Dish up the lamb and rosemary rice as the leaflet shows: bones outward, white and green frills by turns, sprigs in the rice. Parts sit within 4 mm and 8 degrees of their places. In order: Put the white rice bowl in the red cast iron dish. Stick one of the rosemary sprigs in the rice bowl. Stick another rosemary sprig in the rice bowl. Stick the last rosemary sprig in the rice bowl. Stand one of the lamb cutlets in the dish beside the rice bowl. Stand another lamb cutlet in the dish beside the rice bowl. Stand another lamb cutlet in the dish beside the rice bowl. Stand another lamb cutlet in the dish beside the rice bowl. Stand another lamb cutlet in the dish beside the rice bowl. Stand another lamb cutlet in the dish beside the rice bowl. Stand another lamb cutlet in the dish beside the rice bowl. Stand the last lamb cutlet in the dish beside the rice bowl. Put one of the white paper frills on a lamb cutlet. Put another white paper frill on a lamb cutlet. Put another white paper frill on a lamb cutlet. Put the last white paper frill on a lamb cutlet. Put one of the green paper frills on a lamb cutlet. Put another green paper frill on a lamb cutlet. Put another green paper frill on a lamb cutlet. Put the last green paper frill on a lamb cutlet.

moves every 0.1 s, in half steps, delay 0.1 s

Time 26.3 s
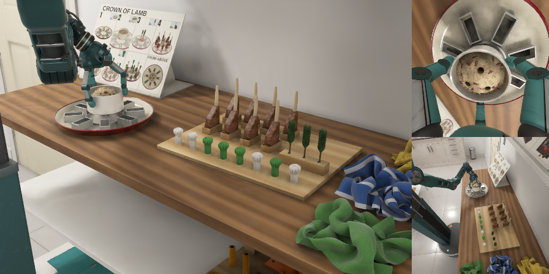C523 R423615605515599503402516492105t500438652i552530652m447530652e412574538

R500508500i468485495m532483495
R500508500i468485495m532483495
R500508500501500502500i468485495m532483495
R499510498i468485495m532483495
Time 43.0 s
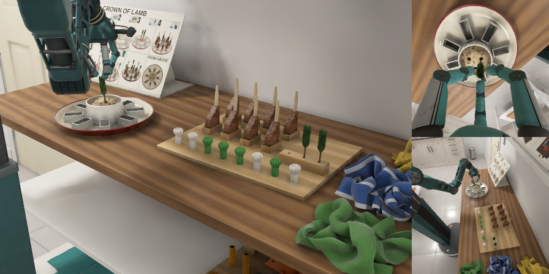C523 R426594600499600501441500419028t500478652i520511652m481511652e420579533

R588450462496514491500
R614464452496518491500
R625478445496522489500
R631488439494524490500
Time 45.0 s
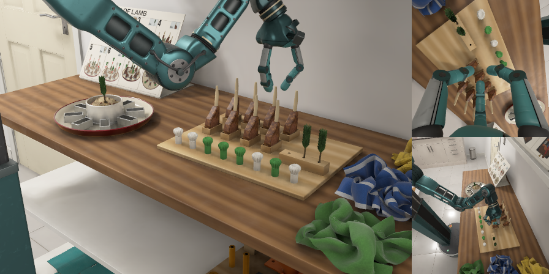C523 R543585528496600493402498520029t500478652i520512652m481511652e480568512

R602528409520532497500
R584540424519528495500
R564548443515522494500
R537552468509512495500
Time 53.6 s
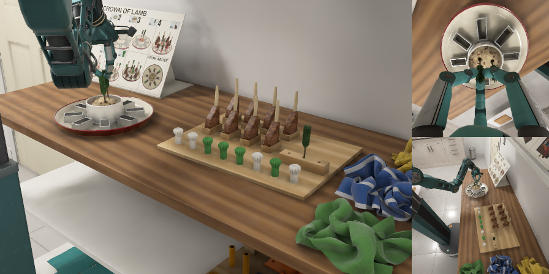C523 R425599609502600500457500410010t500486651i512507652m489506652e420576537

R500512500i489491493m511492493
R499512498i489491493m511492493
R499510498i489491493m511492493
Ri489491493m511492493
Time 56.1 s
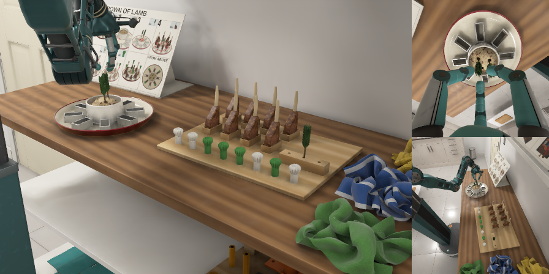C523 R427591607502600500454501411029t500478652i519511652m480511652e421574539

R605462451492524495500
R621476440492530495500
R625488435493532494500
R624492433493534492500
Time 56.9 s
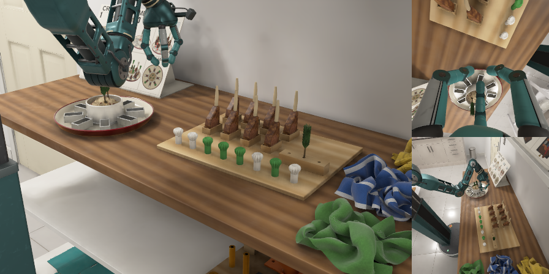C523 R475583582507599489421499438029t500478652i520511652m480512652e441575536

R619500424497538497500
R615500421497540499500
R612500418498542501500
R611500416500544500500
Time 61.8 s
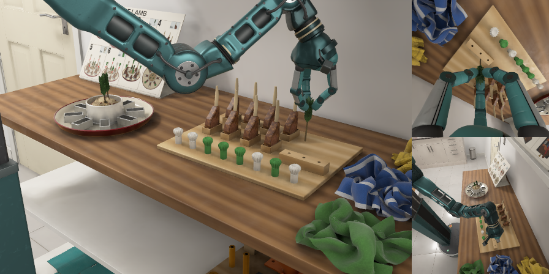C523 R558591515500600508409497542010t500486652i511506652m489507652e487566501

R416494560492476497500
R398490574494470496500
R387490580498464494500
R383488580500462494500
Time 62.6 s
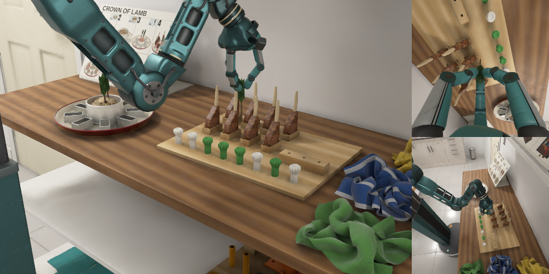C523 R518587543507600506400507500010t500486652i511506652m489507652e463581512

R385482579507456495500
R386480576507454495500
R386480576507454495500
R386478576507454497500
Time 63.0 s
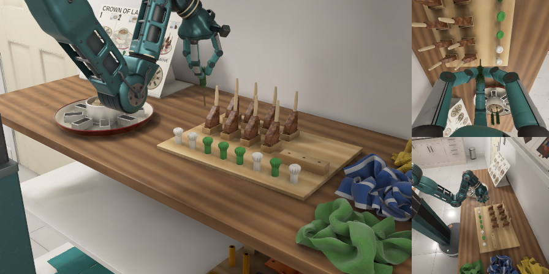C523 R495583559509599512405512470010t500486652i511506652m489507652e452584517

R385476574508454499500
R383474575508456499500
R383474575509458501500
R383474573508462503500
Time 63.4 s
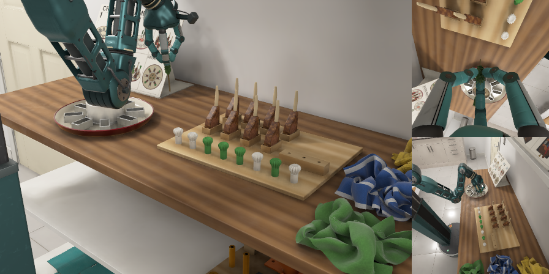C523 R471578574506598519420516442010t500486652i511506652m489507652e442583524

R382474571507466506500
R379478570505470509500
R380482568502474512500
R385494562496480512500
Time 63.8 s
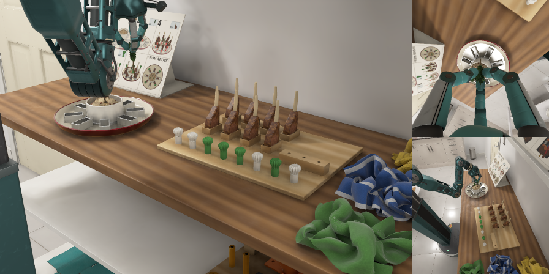C523 R446573589498597524436517425010t500486652i511506652m489507652e432579532

R392506554489482511500
R408526546482482503500
R426542537478482493500
R449564528479484485500
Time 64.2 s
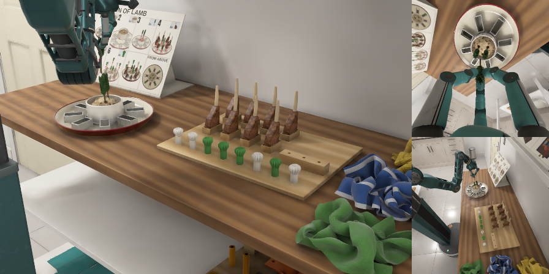C523 R424574600490598516446508416010t500486652i511506652m489507652e422574539

R465574520482484481500
R480570510488488485500
R493552505495494491500
R500530500
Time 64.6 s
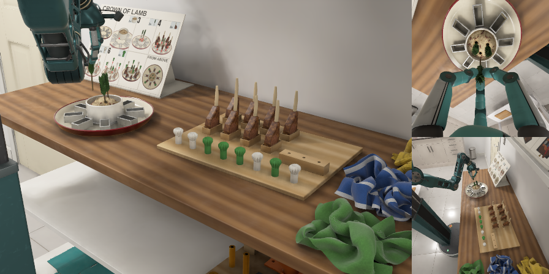C523 R416588605500600501456501410010t500486652i511506652m489507652e416574538

hold
hold
hold
R503500501
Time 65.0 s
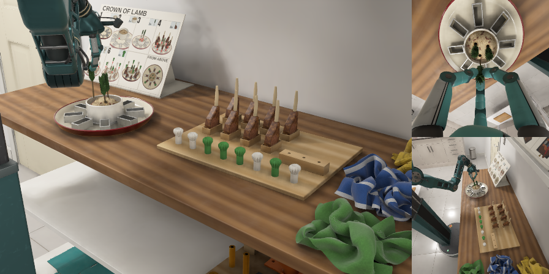C523 R416592605501600501457501410010t500486652i511506652m489507652e416575537

R505502502
R509502501
R511504500
R511504500
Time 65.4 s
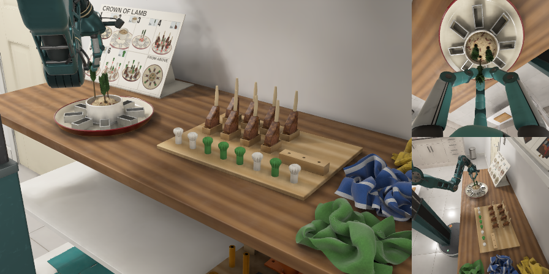C523 R417592605501600501457501410010t500486652i511506652m489507652e416575537

R505508502t500510495i487492492m511494494
R501510502
R500512500
R499512498
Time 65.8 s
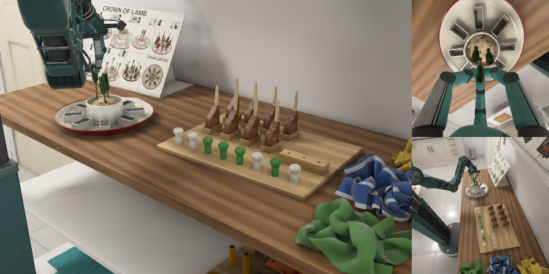C523 R418594605501600501457501410010t500486652i511506652m489507652e417576536

R499512496
R497510497
R497510497
R496510495
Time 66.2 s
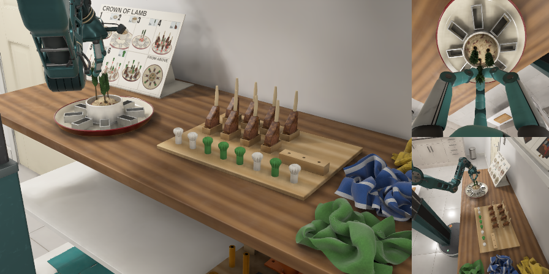C523 R417596605501600501457501410010t500486652i511506652m489507652e417577535

R496512495
R496510495
R497512497
R499512498
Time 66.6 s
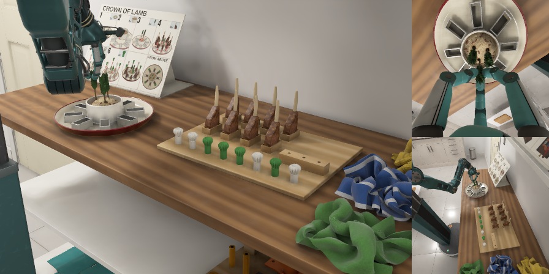C523 R417598604501600501457502410010t500486652i511506652m488507652e417578533

R500512500
R500512500
R500512500
R500510500
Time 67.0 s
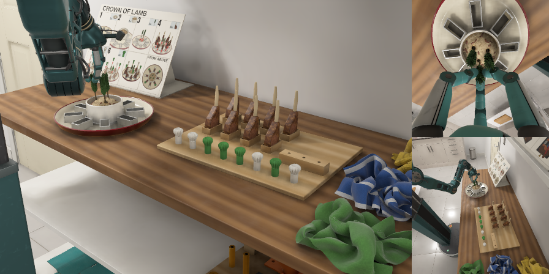C523 R417601604501600501457502410010t500486652i511506652m488507652e417579532

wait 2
Rt500508496i490493494m509495495
Rt500503499i496497498m504498499
Rt500499500i501500500m499500500
Rt500499500
Rt500498500i501501500m498501500
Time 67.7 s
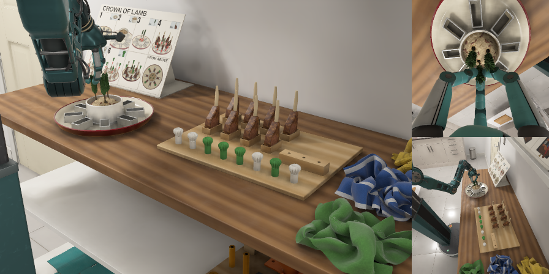C523 R417602604501600501457502410012t500485652i512507652m488507652e417579532

R500502500t500498500i502501500m498501500
Rt500496500i504502500m496502500
hold
Ri503502500
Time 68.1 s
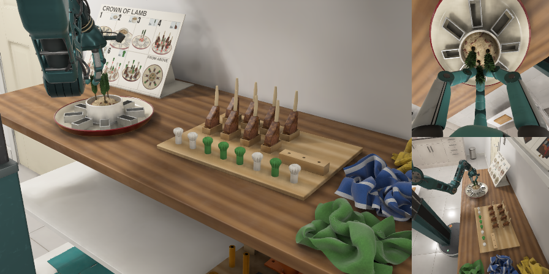C523 R417602604501600501457501410017t500482652i514508652m485508652e417580532

hold
hold
hold
R500482500t500495500i504502500m496502500
R502462499
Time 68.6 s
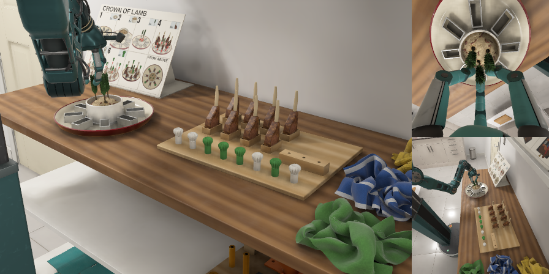C523 R417602604501600501457501410023t500480652i517510652m483510652e417580532

R510440498500502500500m496502500
R524432495498506501500t500499500
R556432489497514499500
R587442481495522498500
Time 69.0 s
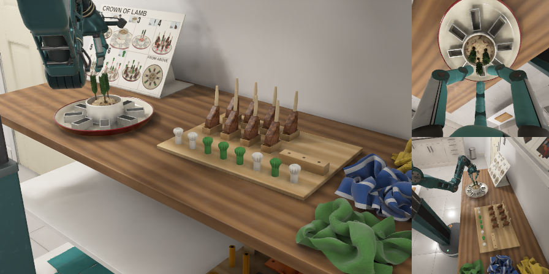C523 R420590603501600501454501411032t500476652i521512652m479512652e417576536

R617456474495530498500
R634470470493534498500
R643482466495538498500
R643488464497540497500
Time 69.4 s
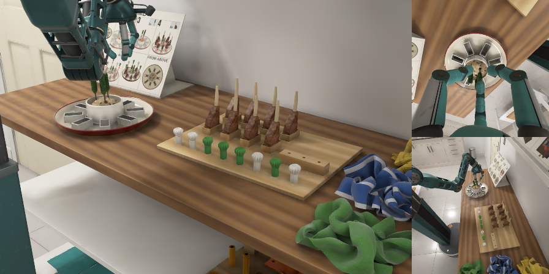C523 R444582598502600496436499423032t500476652i521512653m479512652e427572541

R639492461497540497500
R639496459497542499500
R640500457500542500500
R639504455504542499500
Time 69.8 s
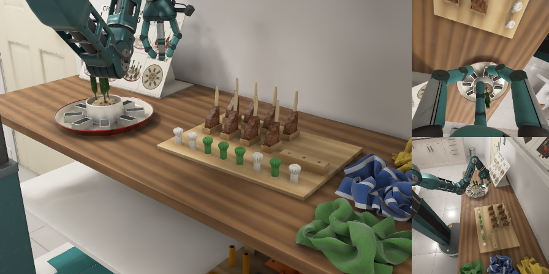C523 R473580590501600495417498445032t500476652i521512653m479512652e442571540

R635512454506542498500
R626524455506540500500
R601540463506532500500
R575554473504522499500
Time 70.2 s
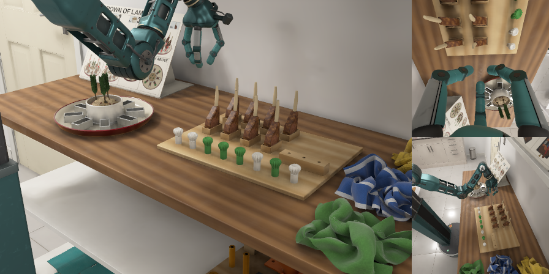C523 R500584580499600498404499471032t500476652i521512653m479512652e456570535

R542556486502512499500
R517548494502506499500
R502530499
hold
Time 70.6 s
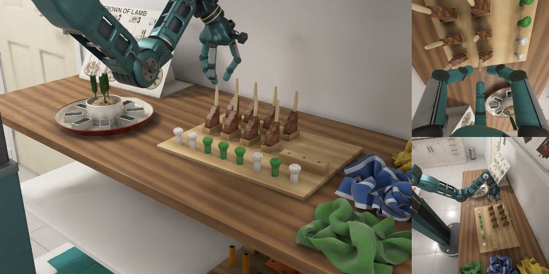C523 R508594578499600500402499478032t500476652i521512653m479512652e459573529

hold
R500500500
R500504500t500503500i497499500m502499500
R500520500t500505500i496497500m504498500
R498536501499502498500
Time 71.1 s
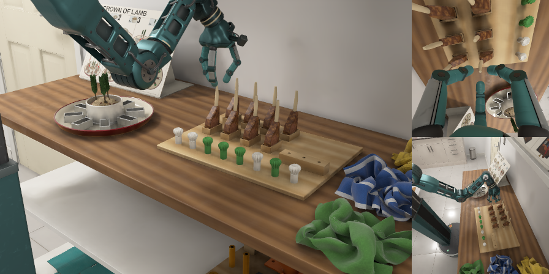C523 R508595578500600500402500478031t500476652i521512653m479512652e459573529

R498544501t500505500i495497500m504498500
R500540500t500505500i495497500m504498500
R500524500t500505500m504498500
Rt500505500i495497500m504498500
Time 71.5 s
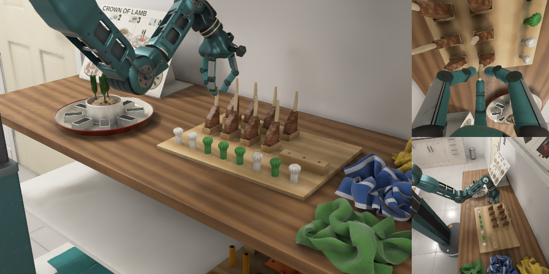C523 R508603578501600499402500479019t500483652i515509653m483510652e457576526

R499500498t500505500i495497500m504497500
Rt500505500i495497500m504497500
Rt500505500i495497500m505497500
R500500500t500501500i498499500m501499500
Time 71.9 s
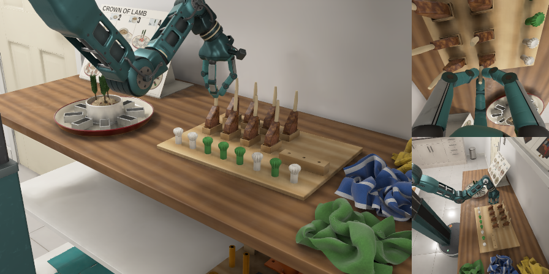C523 R508604578501600500402501479008t500488653i510506653m488507653e456577526

Rt500508496i489494493m511494494
Rt500515491i480488485m520488486
Rt500521486i474485478m526485479
Rt500520487i475486480m525485480
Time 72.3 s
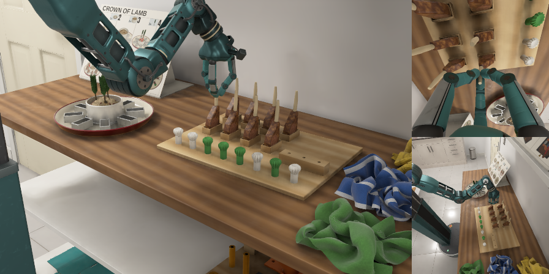C523 R508604578501600500402501479004t500490652i507504652m490506652e456577526

R500496500i476486481m525486481
R500482500
R498464501
R490444508500496500500
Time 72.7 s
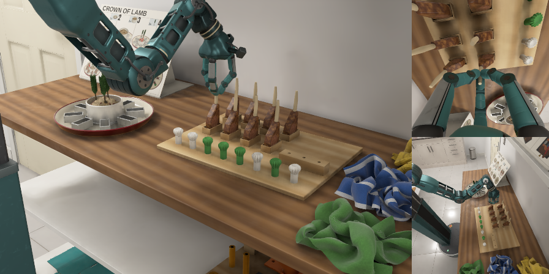C523 R508602578501600500402501479003t500491652i507504652m490506652e456576526

R477432518500492500500t500519488i478487483
R450430537498486501500t500520488i481489486m525485481
R426436552499478503500i483490487m526484481
R404452569499472503500i483490486m521488484
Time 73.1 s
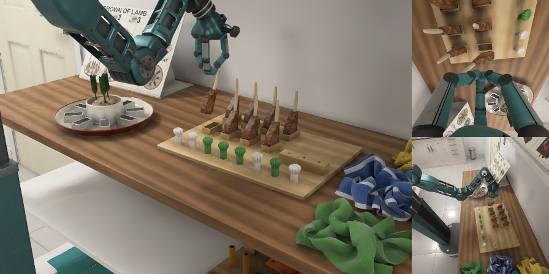C523 R501589583501600499404500472000t500492651i501500648m493504650e457572532

R392466576499468503500t500518489
R405478565498474501500t500502501i503501504m501500502
R449490535498486501500t500502501
Rt500504501m503498501
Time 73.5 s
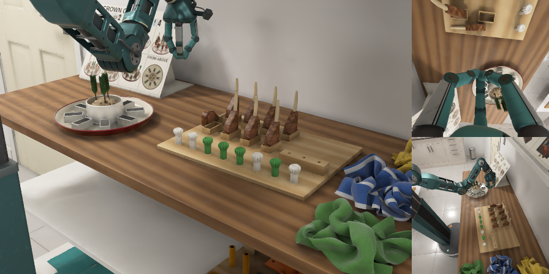C523 R481582596500600498411500454000t500490653i502501650m491505653e448567541

Rt500506499m506497499
R502500499500500500500t500507496i497498498m507496496
R500494500t500508496i496497498m508496496e500494500
R498480501e500480500
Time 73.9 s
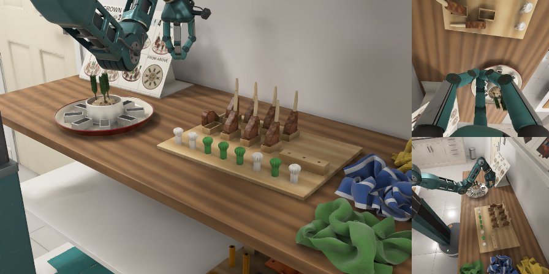C523 R481582596500600498411499454000t500490654i504502652m491505654e448567542

R498462501t500507497e500464500
R500448500e501452502
R501442497t500506497i497498498m506496496e501448504
R502446499e501450504
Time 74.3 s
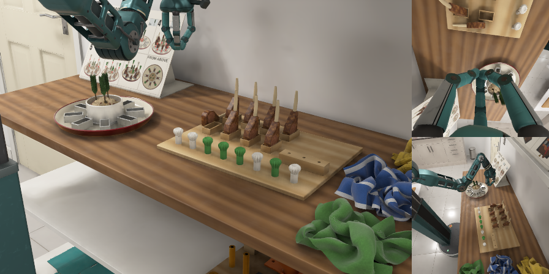C523 R481574597500600498411499454000t500490654i504502652m491505654e448560542

R500456500e500456500
R498466501e499460496
R498478501m506497497e498472494
R500492500t500505497
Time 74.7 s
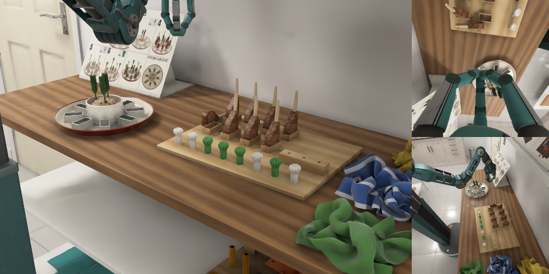C523 R481565596500600498411499454000t500490654i504502651m492505653e448551542

Ri498499499
Rm505497497
Rt500505497
hold
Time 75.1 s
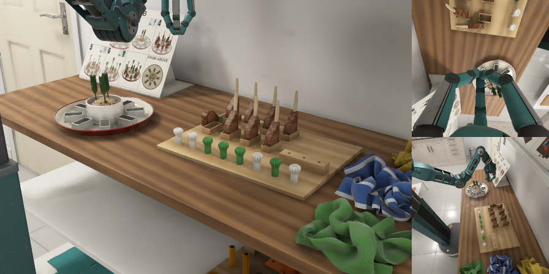C523 R481565596500600498411499454000t500490654i504502651m491505653e448549542

R504506499501506502500t500501498i501501500m502499498
R509516495499514503500t500489499i513507501m492505499
R518532491498526505500t500480499i523514501m482511499
R525548488497540508500t500477500i524514501m480512500
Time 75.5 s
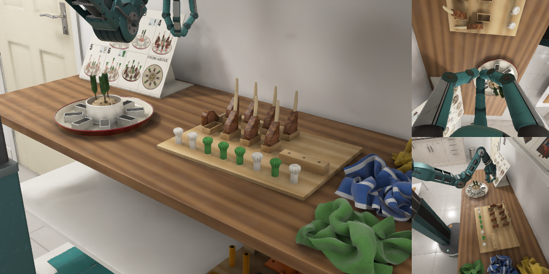C523 R482567596499600497409498460009t500485652i509505652m489507652e448549542

R535566484498554507500t500485500
R540578480498562505500i508504500m493504500
R544584476498566501500t500499500
R544586476499568498500
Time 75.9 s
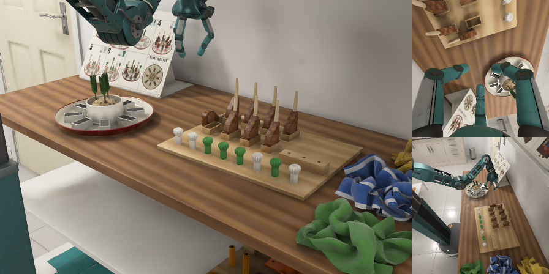C523 R489581592493600497400493497051t500466652i529517652m471517652e451551539

R544592476500566494500t500501500
R543596477501564491500i499500500
R538598481503554490500m501500500
R530594484503540490500t500501500
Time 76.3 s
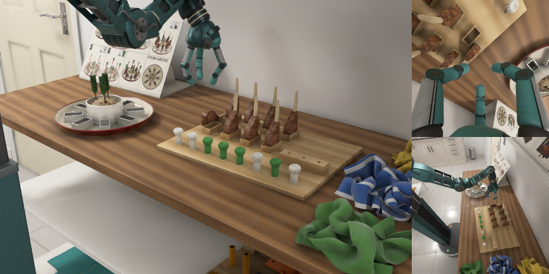C523 R498600588496600500409497542050t500467653i529517652m471517652e454552537

R520580490502526493500
R509558495500512496500
R502532499501504497500
hold
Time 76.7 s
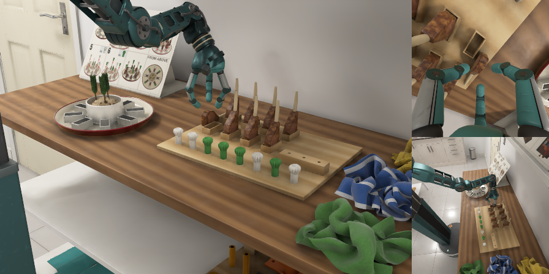C523 R502615586500600501417500555049t500468653i529517652m472516652e455551537

hold
R500500500
hold
hold
R501502502500498500500
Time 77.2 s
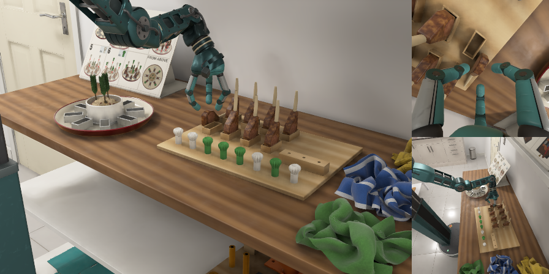C523 R502616586501600502417500555049t500468652i529517652m472516652e455551537

R499506503
R499510503498496501500
R500512500
R500512500499498498500
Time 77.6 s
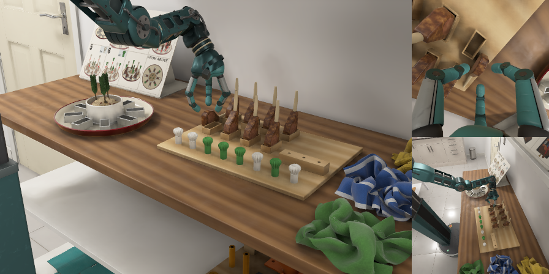C523 R501617586501600501416500554049t500468652i529517652m472516652e455551537

R500512500
R500512500
R500512500
R500512500
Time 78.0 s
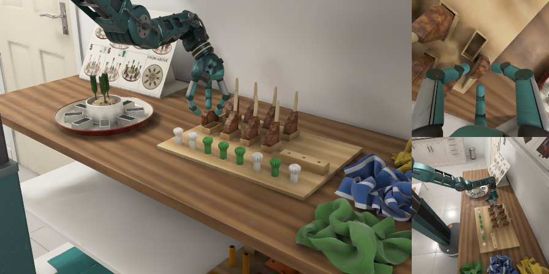C523 R502620586502600501415501553049t500468652i529517652m472516652e455550538

R500512500
R500512500
R500512500
R500512500
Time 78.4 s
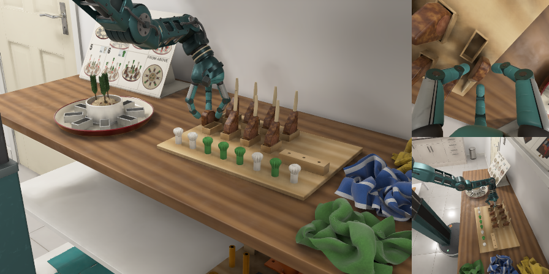C523 R501622586501600501415501553049t500468652i529517652m472516652e455549538

R500510500
R500510500
R500508500
hold
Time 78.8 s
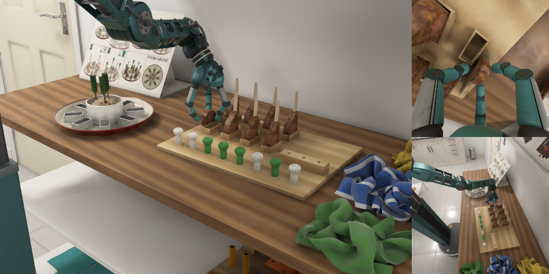C523 R501625586501600501415501553049t500468652i529517652m472516652e456548539

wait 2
R500498500t500505500i496498500m504498500
hold
Rt500505500i496498500m504498500
Rt500505500i496498500m504498500
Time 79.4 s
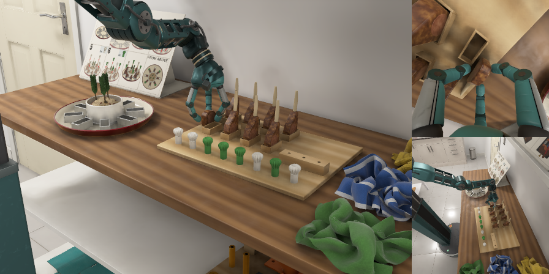C523 R501625586502600501415501553043t500471653i526515652m474515652e456548539

Rt500505500i496498500m504498500
Rt500505500i496498500m504498500
Rt500505500i496498500m504498500
Rt500505500i496498500m504498500
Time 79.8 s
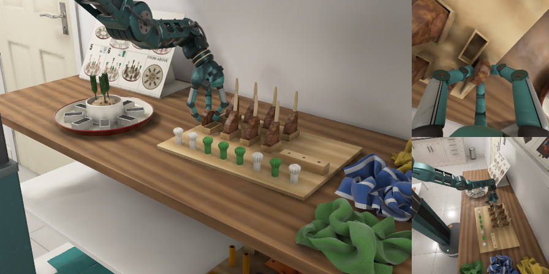C523 R501625586501600501415501553033t500477652i522513652m478513652e456548539

Rt500500499i501500500m504498500
Rt500503499i496498499m503498499
Rt500508496i490494495m509495495
Rt500514494i484491492m513492492
Rt500515493i485491492m514492492
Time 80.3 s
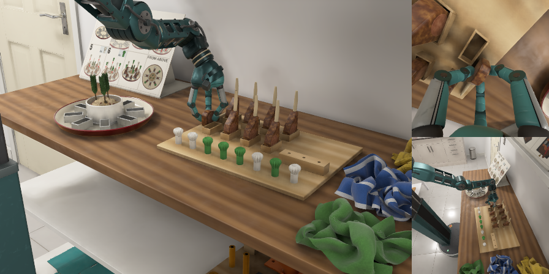C523 R501625586501600501415501553025t500479652i518510651m482510651e456548539

Ri489493494m512493494
R500496500t500514494i489493494m512493494
R500480500
R500464500
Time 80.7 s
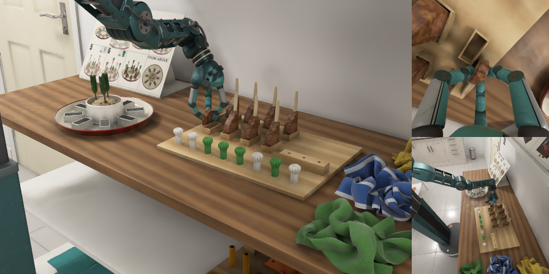C523 R501624586502600501415501553021t500479652i515509650m485508650e456548539

R500450500
R497444499501504502500i490494495m510494495
R492448501500522504500
R485460501500542506500
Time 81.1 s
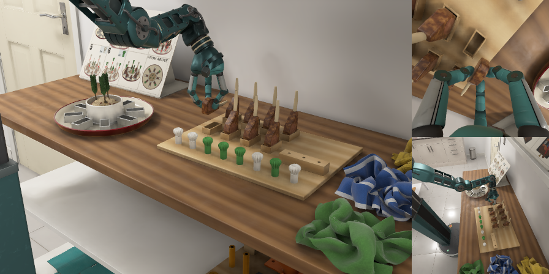C523 R501614586501600502417500555020t500478653i514508650m486508650e455551537

R482478505500562506500
R482494503501574504500
R486504503503582503500
R488508502507582502500
